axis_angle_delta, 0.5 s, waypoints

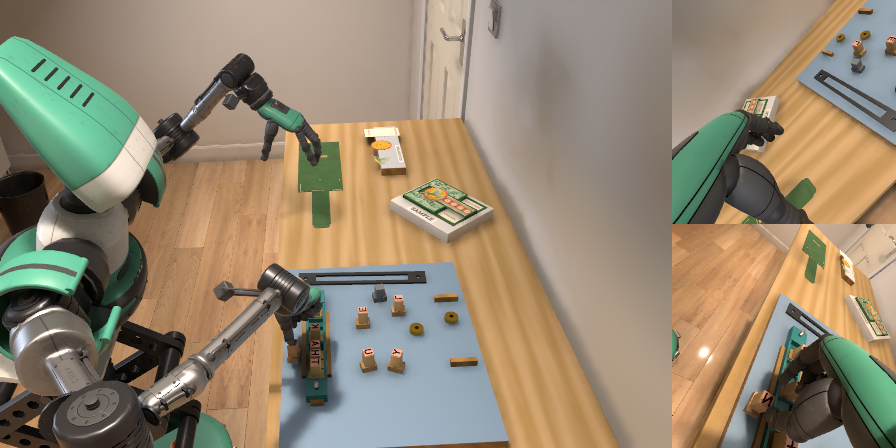R 438 -95 92, 0 1 -100, 11 99 1, 16, tips 15 25 125, 15 69 126, 6 43 74, -10 40 66, -21 39 60. L 434 316 231, 1 0 -100, -97 25 0, 96, tips 15 12 123, 21 -106 124, 4 -106 125, -13 -107 122, -28 -104 102. Base. Camera 511 -934 899, 2 83 -56, 100 -4 -3

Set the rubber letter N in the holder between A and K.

right position: 0.0 0.0 -3.5; rotation: 0.01 0.01 -1.00 2.6; gripper: 1.6; thumb: 0.0 0.0 0.0; index: 0.0 0.0 0.0; middle: 0.0 0.0 0.0; ring: 0.0 0.0 -0.1; little: 0.0 0.0 0.0
left position: 0.0 0.0 0.0
base: 0.0 0.0 0.0
